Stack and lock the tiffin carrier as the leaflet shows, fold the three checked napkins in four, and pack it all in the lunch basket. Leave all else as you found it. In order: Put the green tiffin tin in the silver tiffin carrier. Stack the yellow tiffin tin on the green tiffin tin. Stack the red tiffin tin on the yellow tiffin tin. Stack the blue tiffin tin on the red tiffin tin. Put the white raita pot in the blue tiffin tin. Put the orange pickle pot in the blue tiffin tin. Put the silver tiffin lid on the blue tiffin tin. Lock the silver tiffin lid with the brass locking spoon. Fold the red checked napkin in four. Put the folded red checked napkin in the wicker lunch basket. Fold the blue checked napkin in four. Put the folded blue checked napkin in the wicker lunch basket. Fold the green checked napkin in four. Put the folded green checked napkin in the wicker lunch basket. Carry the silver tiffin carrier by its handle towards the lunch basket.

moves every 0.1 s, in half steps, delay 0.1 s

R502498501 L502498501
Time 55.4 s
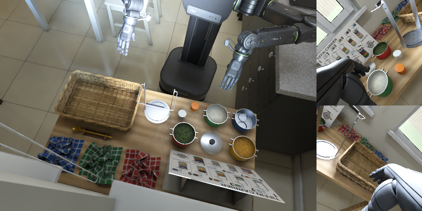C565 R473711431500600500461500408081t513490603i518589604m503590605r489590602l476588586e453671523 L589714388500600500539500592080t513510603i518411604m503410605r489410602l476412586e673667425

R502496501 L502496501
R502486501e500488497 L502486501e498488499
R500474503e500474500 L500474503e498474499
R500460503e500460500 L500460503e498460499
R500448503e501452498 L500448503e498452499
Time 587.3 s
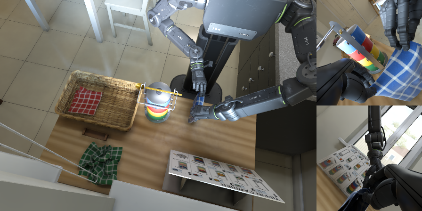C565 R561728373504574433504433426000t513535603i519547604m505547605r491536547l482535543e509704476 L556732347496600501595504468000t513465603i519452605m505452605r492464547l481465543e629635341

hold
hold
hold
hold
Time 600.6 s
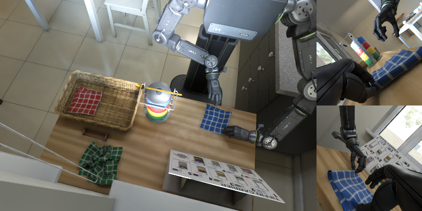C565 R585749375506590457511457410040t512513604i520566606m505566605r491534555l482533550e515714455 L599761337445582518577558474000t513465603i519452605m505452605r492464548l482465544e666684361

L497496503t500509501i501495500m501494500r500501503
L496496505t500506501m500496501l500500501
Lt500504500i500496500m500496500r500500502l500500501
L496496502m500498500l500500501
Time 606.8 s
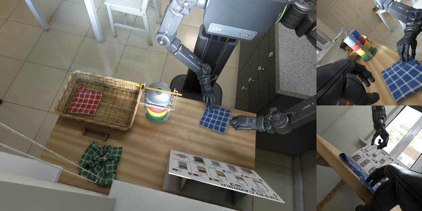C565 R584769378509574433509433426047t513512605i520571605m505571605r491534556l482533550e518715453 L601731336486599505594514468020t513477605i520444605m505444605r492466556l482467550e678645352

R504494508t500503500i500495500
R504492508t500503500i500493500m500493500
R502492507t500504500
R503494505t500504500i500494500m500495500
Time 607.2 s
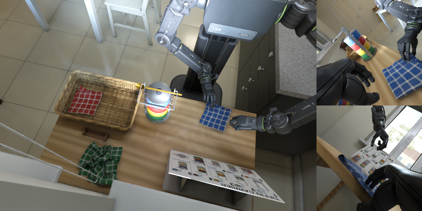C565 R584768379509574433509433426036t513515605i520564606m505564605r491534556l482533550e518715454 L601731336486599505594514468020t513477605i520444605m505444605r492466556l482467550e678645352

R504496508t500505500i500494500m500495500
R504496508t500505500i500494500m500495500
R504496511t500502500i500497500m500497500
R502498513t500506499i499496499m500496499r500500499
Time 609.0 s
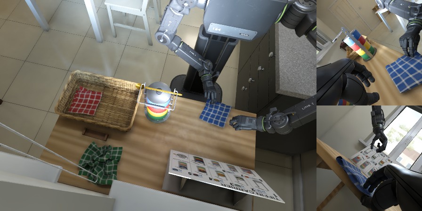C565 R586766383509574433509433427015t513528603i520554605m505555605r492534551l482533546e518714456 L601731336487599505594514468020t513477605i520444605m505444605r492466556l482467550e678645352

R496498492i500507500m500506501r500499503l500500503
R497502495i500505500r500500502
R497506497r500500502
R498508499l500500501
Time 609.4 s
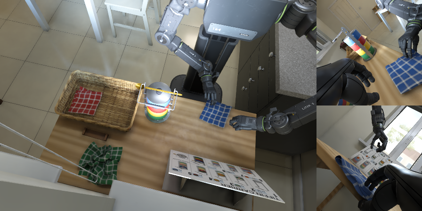C565 R585766382509574434509433426029t513519604i520561605m505561606r492533554l482533549e518714456 L601731336487599505594514468020t513477605i520444605m505444605r492466556l482467550e678645352

R500506500
R500504500
R500502503t500502500i500497500m500497499
R500500506t500504500i500498500
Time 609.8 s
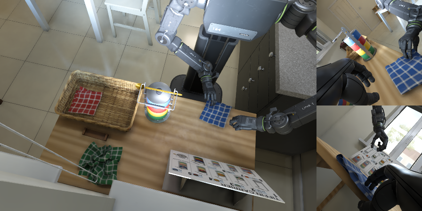C565 R585767381509574433509433426030t513518604i520561605m505561606r492533555l482533550e519715456 L601731336486599505594514468020t513477605i520444605m505444605r492466556l482467550e678645352

R502498507t500508498i500496499m500495498r500501499l501500499
R502498510t501511497i499493498m500493498r500500497l501500498
R502496510t501509498i499494499
R500496506m500495499r500500498l501500498
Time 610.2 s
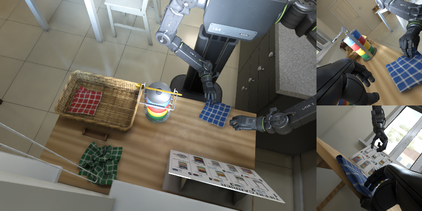C565 R586767382509574433509433427017t513528602i520557604m505558604r492534553l482533548e519715456 L601731336487599505594514468020t513477605i520444605m505444605r492466556l482467550e678645352

R502496501t500503500i500496500m500495500r500500498l500500498
R501496498t500503499m500496499r500500498
R501496498t500504499i500496499m500495499r500500498l500500498
R500496497i500496499r500500498
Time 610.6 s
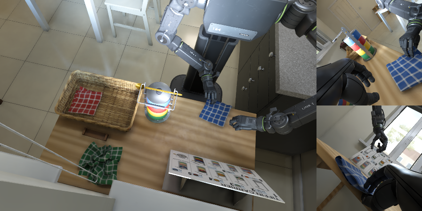C565 R586766382508574433509433426009t514532602i520554605m505554604r492533551l482533546e519714456 L601731336487599505594514468020t513477605i520444605m505444605r492466556l482467550e678645352

R500496497r500500498l500501498
R500496497t500503500m500497500r500501498
R500496497i499497500
R500496497m500497500l500501499
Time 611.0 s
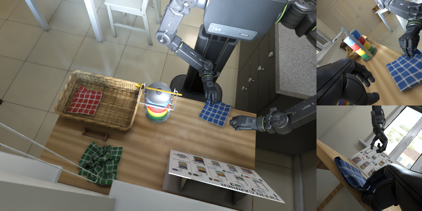C565 R586765382509574433509433426005t514533602i520552604m505551604r492534548l482534544e519714456 L601731336487599505594514468020t513477605i520444605m505444605r492466556l482467550e678645352

R500496497t500503499i500496499m500497499r499501499
Rt500504499i500496499m500496499
Ri500496499
Rr500501499
R499500502t500505499
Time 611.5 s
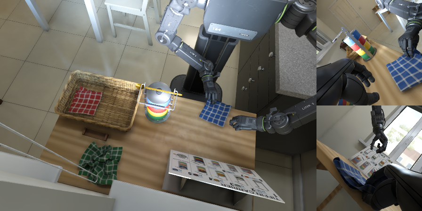C565 R586765381509574433509433426003t514534602i520550604m505549604r491535547l482535543e519714456 L601731336487599505594514468020t513477605i520444605m505444605r492466556l482467550e678645352

Ri499496499m499497499
Rr500501500
Rt500505498i499495499m500496499
Rt500506498
L499498502
R499496502 L499494502
R497492503i500495499m499496499 L497492503
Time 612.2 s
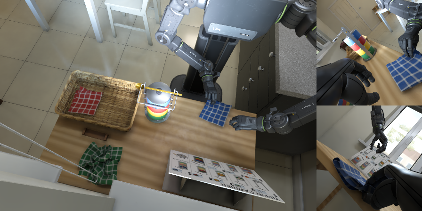C565 R586765381509574433509433426002t514534603i519550605m505549604r492536547l482535543e519714456 L601731336487599505594514468020t513477605i520444605m505444605r492466556l482467550e678645352

R499484504 L497490503498498499500
R498480506m500496498 L497490503500498497500
R498476506t500507498i499495498m500496498 L497486503500498497500
R498474506500498500500 L496484505500498497500
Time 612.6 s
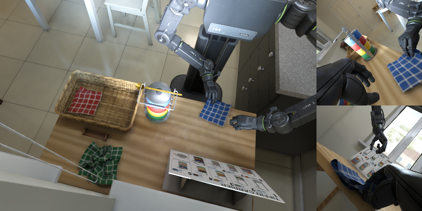C565 R586763381509574434509433426001t514534603i520548605m505548605r492536547l482535543e518714457 L600730336487599504594514469020t513477605i520444605m505444605r492466556l482467550e678644352

R496468507504494501500m500496498 L495482503500496497500
R494462508510490503500e468488510 L496480502498496496500e503488503
R492458509516486506500 L496480502e504492501
R492456509519482505500e474488506 L495480503500496497500e505492504
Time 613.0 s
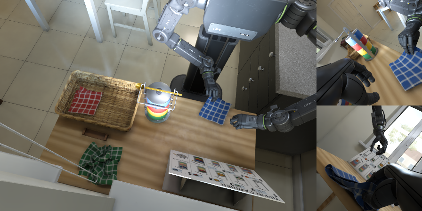C565 R585758382510576436512435425001t514535603i519548605m505548604r492536547l482535543e514713459 L600727336489599504595512470020t513477605i520444605m505444605r492466556l482467550e678641352

R492454509519480505500m499495498e459484508 L495480503500496497500e503490503
R492452509519480505500e457486501 L495480503498496496500e503490503
R492452509519480505500e458486491 L495480503
R494452510519480505500e459486484 L495482503498498499500
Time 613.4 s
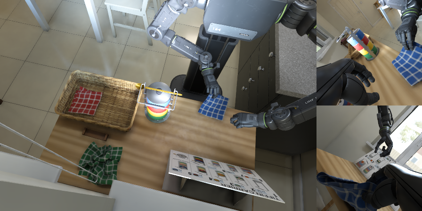C565 R584750384513584447523445419001t514535603i519548605m505547605r492536547l482535543e507710461 L599724336491600503596510473020t513477605i520444605m505444605r492466556l482467550e678640352

R492454512520480504500e458486475 L496484502498498499500
R492456509519482505500 L497486503500498497500
R492462509517484504500 L497488503500498497500e502496501
R496470507513488503500 L497490503e502498501
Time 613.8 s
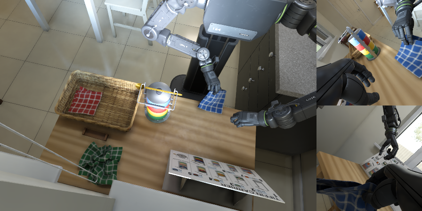C565 R583742386516590459534456417001t514534603i519548605m505547605r492536547l482535543e500707457 L599721336492600502596508474020t513477605i520444605m505444605r492466556l482467550e679637352

R498482506509492502500 Le502504501
hold
Rt500508497
R499498502
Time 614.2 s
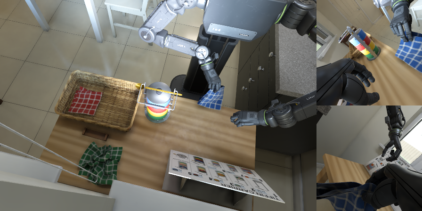C565 R583739387516592466539462416001t514534603i519548605m505547604r492536547l482535543e497707453 L598720336493600502596508474020t513477605i520444605m505444605r492466556l482467550e679637353

hold
L499498502
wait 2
R500494503e500490500 L500492503e500494500
R500482503e500478500 L500480503e502484501
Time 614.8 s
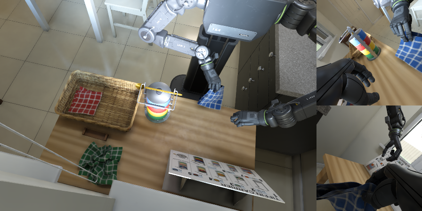C565 R582738387516593466539462416001t514534603i519548605m505547604r492536547l482535543e497707453 L598720336493600502596508474020t513477605i520444605m505444605r492466556l482467550e679637353

R500468503e500464500 L500466503e500470500
R500454503e500456500 L500454503e500456500
R499440502e500450497 L500442503e502446501
R499436502e500448497 L499436502e502442501
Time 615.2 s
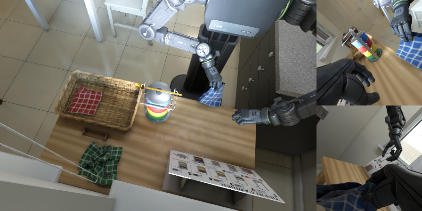C565 R583732387516592466539462416001t514534603i519548605m505547604r492536547l482535543e497702453 L598714336493600502596508474020t513477605i520444605m505444605r492466556l482467550e679633353

R499440502e500448497 L499440502e502444501
R499446502e500450500 L499444502e500448500
R500450503e500450500 L500450503e500452500
R500450503e500450500 L500450503e500452500
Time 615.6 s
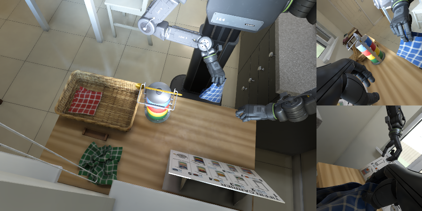C565 R582722387516593466539462416001t514534603i519548605m505547604r492536547l482535543e497693453 L598704336493600502596508474020t513477605i520444605m505444605r492466556l482467550e679623353

R500450503e501450498 L500450503e500450500
R499452502e501450498 L500452503e498452499
R499452502e501450498 L499450502e498452499
R499448502e501450498 L499448502e500450500
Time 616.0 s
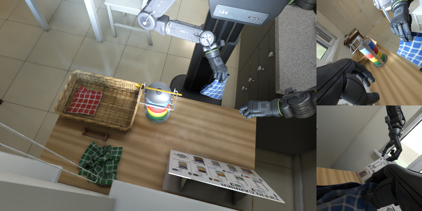C565 R582714387516593466539462416001t514534603i519548605m505547604r492536547l482535543e497684453 L598695336493600502596508474020t513477605i520444605m505444605r492466556l482467550e679614353

R500448503e501450498 L499448502e500450500
R500450503e501450498 L500450503e500450500
R500450503e501450498 L500450503e500450500
R499450502e501450498 L500450503e500450500
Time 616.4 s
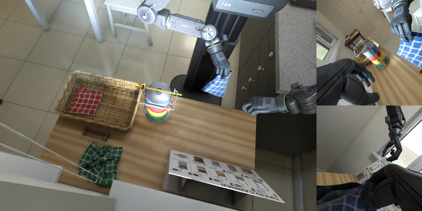C565 R582705387516593466539462416001t514534603i519548605m505547604r492536547l482535543e497676453 L598686336493600502596508474020t513477605i520444605m505444605r492466556l482467550e679605353

R499454502e500450500 L499454502e498454499
R499466502e500454500 L499466502e497462497
Re500470500 L500480503
R500492503 L500492503
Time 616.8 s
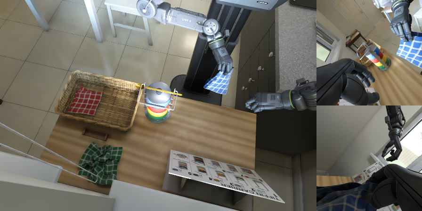C565 R582698387516592466539462416001t514534603i519548605m505547604r492536547l482535543e497667453 L598679336493600502596508474020t513477605i520444605m505444605r492466556l482467550e679597353

hold
hold
hold
hold
hold
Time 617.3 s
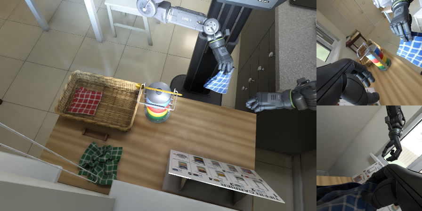C565 R582697387516593466539462416001t514534603i519548605m505547604r492536547l482535543e497665454 L598679336493600502596508474020t513477605i520444605m505444605r492466556l482467550e679596353

hold
B500497500
B500491500
B500485500
B500478500
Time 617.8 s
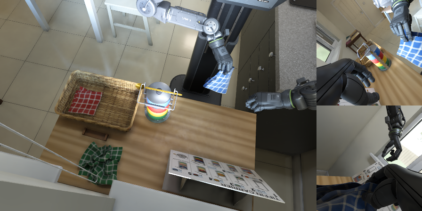C565 R582697387516593466539462416001t514534603i519548605m505547604r492536547l482535543e496665454 L598679336492600502596508474020t513477605i520444605m505444605r492466556l482467550e677596353

B500471500
B499465500
B499460500
B500455500
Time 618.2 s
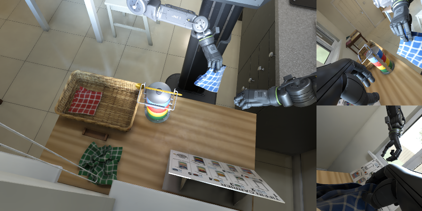C565 R567697390516593466539462416001t514534603i519548605m505547604r492536547l482535543e479665458 L583679340493600502596508474020t513477605i520444605m505444605r492466556l482467550e661596357

B500449500
B499445500
B499441500
B499438500
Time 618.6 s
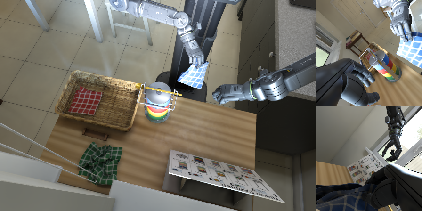C565 R549697395516593466539462416001t514534603i519548605m505547604r492536547l482535543e463665462 L564679344492600502596508474020t513477605i520444605m505444605r492466556l482467550e645596361

B499435501
B500433501
B500431500
B499431500
